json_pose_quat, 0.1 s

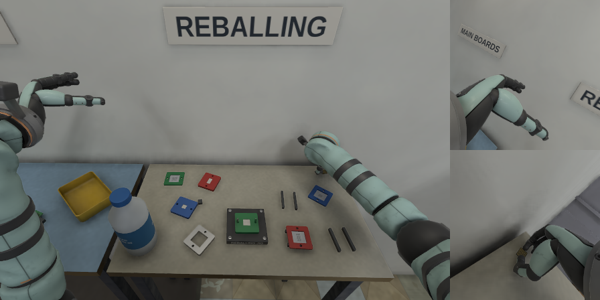R 587 -413 1, 21 4 -98, 18 -98 0, 6, tips 14 25 91, 15 50 92, 5 37 56. L 508 196 373, 69 -70 -19, -73 -67 -17, 81, tips 13 10 103, 18 -89 104, 3 -89 105. Base. Camera 94 -20 550, 76 -8 -64, -11 -99 0
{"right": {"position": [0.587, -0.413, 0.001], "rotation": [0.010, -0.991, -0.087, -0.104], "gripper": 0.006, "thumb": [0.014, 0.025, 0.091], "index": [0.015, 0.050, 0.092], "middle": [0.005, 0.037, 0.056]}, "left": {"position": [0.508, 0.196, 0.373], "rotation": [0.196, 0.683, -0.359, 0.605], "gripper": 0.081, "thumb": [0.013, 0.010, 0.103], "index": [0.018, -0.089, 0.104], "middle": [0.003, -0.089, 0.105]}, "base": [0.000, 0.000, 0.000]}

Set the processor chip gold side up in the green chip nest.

{"right": {"position": [0.586, -0.413, 0.021], "rotation": [0.009, -0.991, -0.087, -0.104], "gripper": 0.000, "thumb": [0.015, 0.028, 0.089], "index": [0.016, 0.047, 0.090], "middle": [0.005, 0.037, 0.054]}, "left": {"rotation": [0.195, 0.683, -0.359, 0.605]}}
